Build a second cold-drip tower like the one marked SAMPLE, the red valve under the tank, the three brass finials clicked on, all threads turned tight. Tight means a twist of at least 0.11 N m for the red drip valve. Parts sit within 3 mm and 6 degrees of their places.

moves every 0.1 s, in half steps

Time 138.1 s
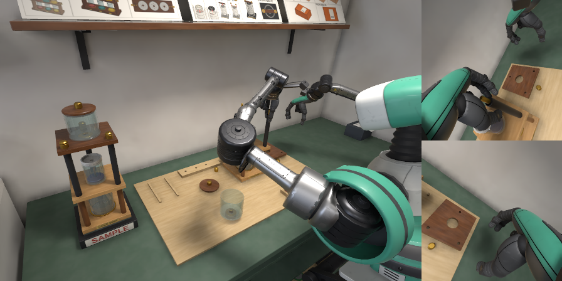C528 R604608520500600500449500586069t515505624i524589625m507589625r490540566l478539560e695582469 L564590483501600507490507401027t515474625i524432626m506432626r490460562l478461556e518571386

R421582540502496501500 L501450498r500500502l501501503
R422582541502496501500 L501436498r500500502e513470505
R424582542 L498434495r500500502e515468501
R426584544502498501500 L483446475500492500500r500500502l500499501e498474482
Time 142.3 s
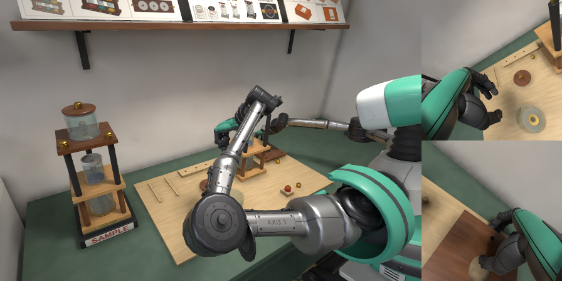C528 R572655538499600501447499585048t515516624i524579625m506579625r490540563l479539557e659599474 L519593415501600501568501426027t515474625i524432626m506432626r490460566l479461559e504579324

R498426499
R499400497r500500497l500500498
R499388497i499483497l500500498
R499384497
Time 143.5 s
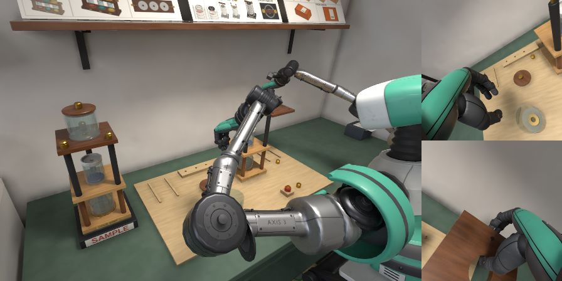C528 R571594534499600500446499584048t515516625i524578625m507578625r490542556l478541551e654573472 L519593415500600501568501426027t515474625i524432626m506432626r490460566l479461559e504579324

R476406454
R467416442
R452428431
R441442427
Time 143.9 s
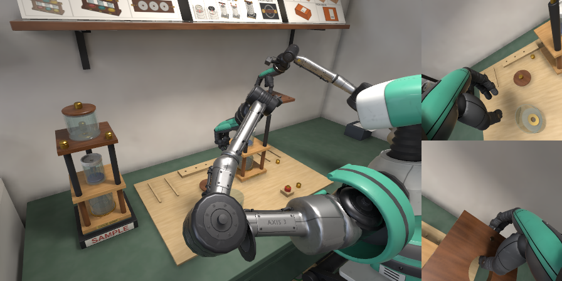C528 R563576521499600500446499584048t515516625i524578625m507578625r490543556l478541551e648564468 L519593415500600501568501426027t515474625i524432626m506432626r490460566l479461559e504579324

R429460425
R422478425500502500500
R418492425
R416500425
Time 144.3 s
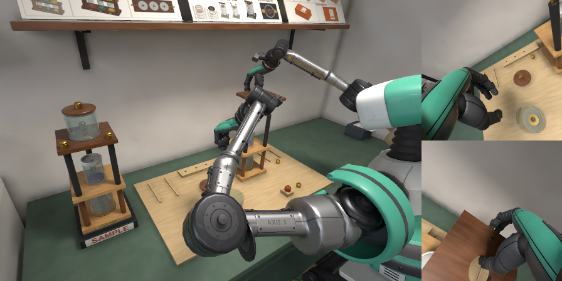C528 R547572506499600500447499585048t515516625i524578625m507578625r490543556l478541551e636560461 L519593415500600501568501426027t515474625i524432626m506432626r490460566l479461559e504579324

R428508433
R448522448
R470526471
hold
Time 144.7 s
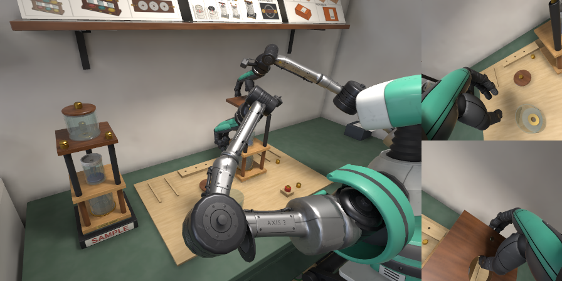C528 R538576497499600500447499585048t515516625i524578625m507578625r490543556l478541551e628560456 L519593415501600501568501426027t515474625i524432626m506432626r490460566l479461559e504579324

hold
R502498501
hold
hold
R503502499498500499500
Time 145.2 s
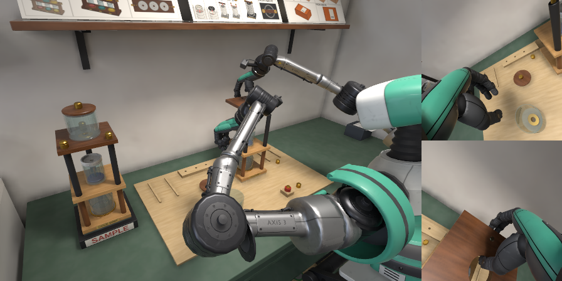C528 R538577497499600500447499585048t515516625i524578625m507578625r490543556l478541551e628561456 L519593415501600501568501426027t515474625i524432626m506432626r490460566l479461559e504579324

R503504499497500497500
R503508499497500497500
R501510498497500497500
R501514498
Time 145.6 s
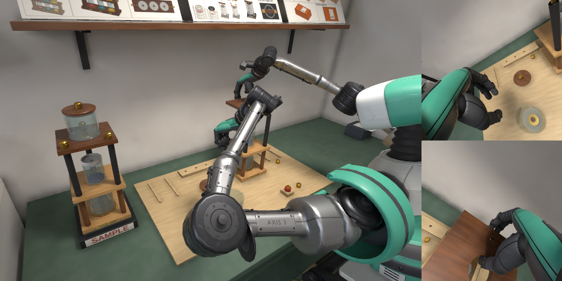C528 R538579497501600498447502585048t515516625i524578625m507578625r490543556l478541551e628561456 L519593415501600501568501426027t515474625i524432626m506432626r490460566l479461559e504579324

R501514498
R501510498
hold
hold
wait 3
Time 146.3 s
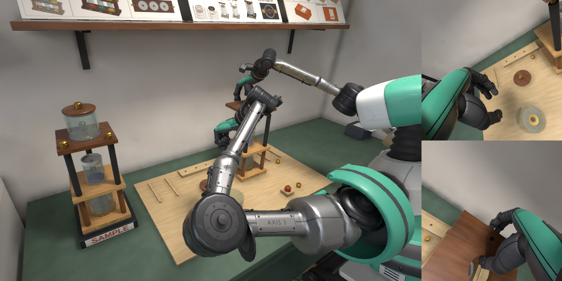C528 R538581497501600498447502585048t515516625i524578625m507578625r490543556l478541551e628562457 L519593415501600501568501426027t515474625i524432626m506432626r490460566l479461559e504579324

R503496499
hold
hold
hold
R501508498
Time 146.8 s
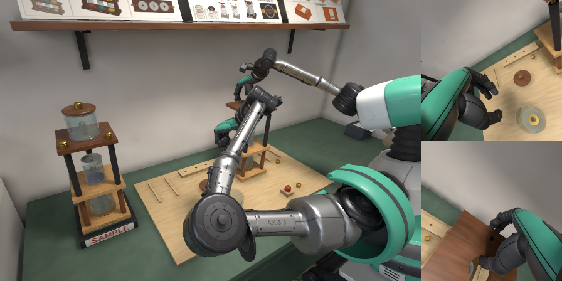C528 R538580497501600498447502585048t515516625i524578625m507578625r490543556l478541551e628562457 L519593415501600501568501426027t515474625i524432626m506432626r490460566l479461559e504579324

R501516498
R500522500
R500520500
hold
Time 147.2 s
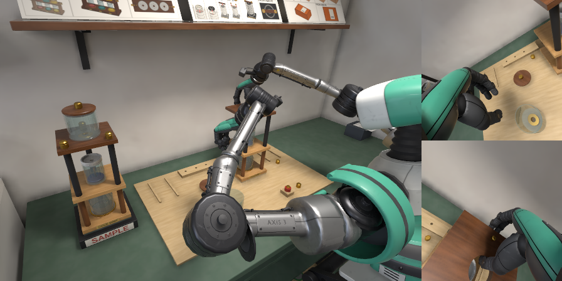C528 R538584497501600498447502585048t515516625i524578625m507578625r490543556l478541551e629564459 L519593415501600501568501426027t515474625i524432626m506432626r490460566l479461559e504579324

R503504499
hold
hold
hold
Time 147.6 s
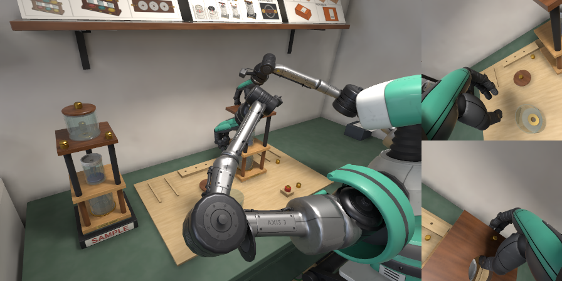C528 R538585497501600498447502585048t515516625i524578625m507578625r490543556l478541551e630564459 L519593415501600501568501426027t515474625i524432626m506432626r490460566l479461559e504579324

Rt501517497i499492499m499492498 L523510520499510502500t500503500i500497500m500497500
Rt499500500i500499500m500499500 L544522543501522503500
R500500500t500499500i500501500m500501500 L565532563502532501500i500498500e494490549
Rt500499500i500502500m500502500 L575538572502538501500e493488557
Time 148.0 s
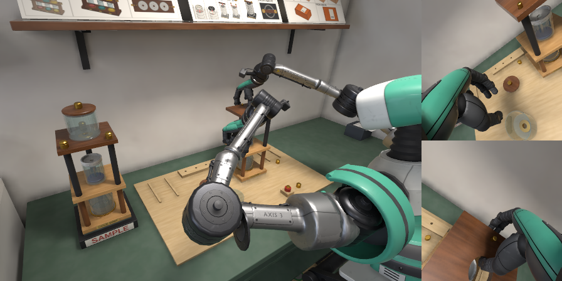C528 R538585497501600498447502585051t515513625i524579625m507579625r490543556l478541551e630564459 L526597423500600501558501419032t514476625i524430626m506430626r490460566l479461559e503578330

Rt500499500i500503500m500503500 L582542575502540501500
Rt500498500i500503500m500503500 L585546572504540501500
Rt500492500i500508500m500508500r500498504l500500502 L586550563504540499500
Rt500494500i500506500m500506500r500499503l500499503 L588554558504540499500
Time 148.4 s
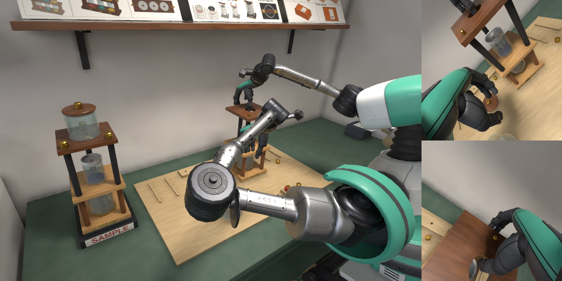C528 R538585497501600498447502585062t515509625i524585625m507585625r490542558l478541552e630564459 L544607438499600503530503405033t514477625i524430626m506429626r490460566l479461559e502577345

Ri500503500m500503500r500498507l501498506 L591560548503540499500e505510565
Rr500500504 L593564538504538499500e507512560
Rt500501500r500500504l500500503 L595564533504536499500e509514560
R501494498r500500502l500500502 L595566526504534499500
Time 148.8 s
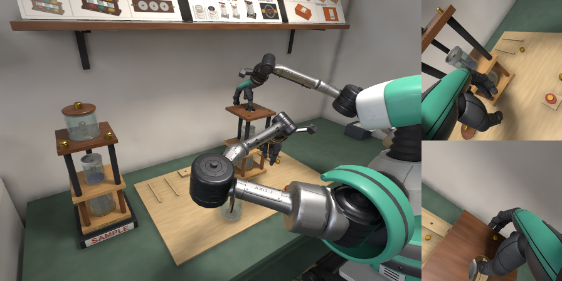C528 R538585497501600498447502585065t515507625i524586625m507587625r490542563l478540557e630564459 L563620447500600504505504400033t514477625i524430626m506429626r490460566l479461559e503580358

R503476499r500500502l500500502 L595568526503532499500
R509456499 L595568524503530499500
R537452496499502502500r500499501 L596566527503528499500
R573462491r500499501 L597566525503528499500e533530575
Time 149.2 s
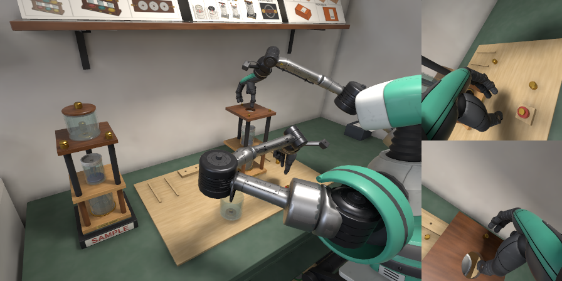C528 R542578496500600498448502585064t515507625i524586625m507587625r490541565l478539559e631561459 L581633452501600505485505401033t514477625i524430626m506429626r490460566l479461559e507585372

R603474491500504500500 L596568527503526499500e538530572
R618482490500504500500r500499501 L593568526503524499500
R621488487500504500500 L571566520503518499500
R622492485500504500500 L549558513503512499500
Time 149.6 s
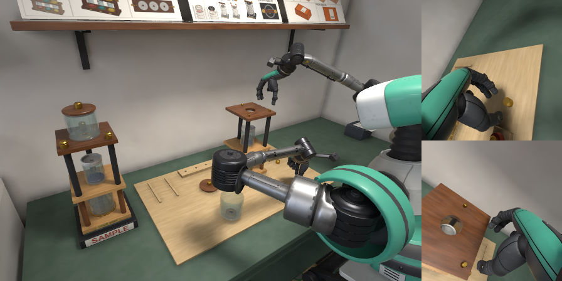C528 R562574495499600499450501586064t515507625i524586625m507587625r490540566l478539559e653561468 L597645456502600505471505405033t515477625i524430626m506429626r490460566l479461559e515592386

R619496486499504497500 L523536506
R621500487499504497500
R623506487
R623510487498504499500 L500500500
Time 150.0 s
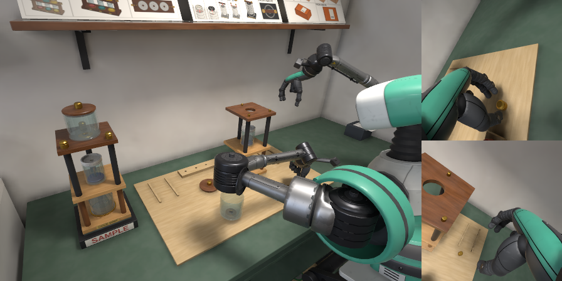C528 R589575492499600500452500588064t515507625i524586625m507587625r490540566l478539559e675564470 L600650457503600506469506405033t514477625i524430626m506429626r490460566l479461559e517595388

R622512485499504497500
R619510480499506497500
R616506470499508497500
R610500462500512500500
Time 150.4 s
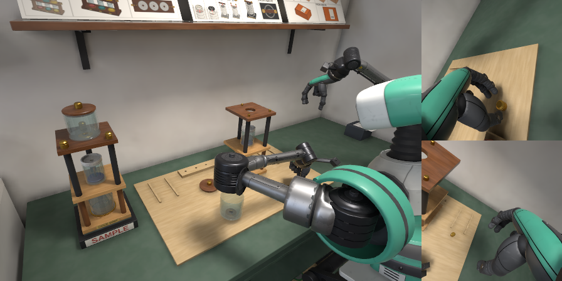C528 R612577488499600500456500590064t515507625i524586625m507587625r490540566l478539559e695570467 L600650457503600506469507405033t514477625i524430626m506429626r490460566l479461559e517595388

R595496459500512500500
R574494462500510500500 L500498500
R542496476
R516498491499502497500
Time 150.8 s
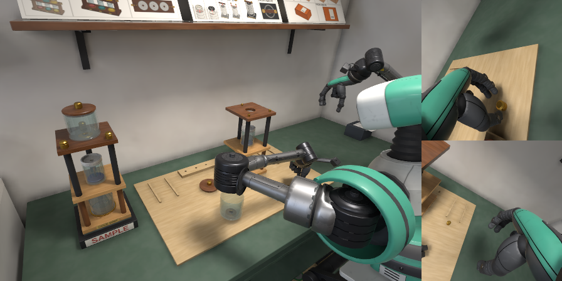C528 R625576482498600501462499592064t515507625i524586625m507587625r490540566l478539559e707573461 L600650457503600506469507405033t514477625i524430626m506429626r490460566l479461559e517595388

hold
hold
hold
L500510500
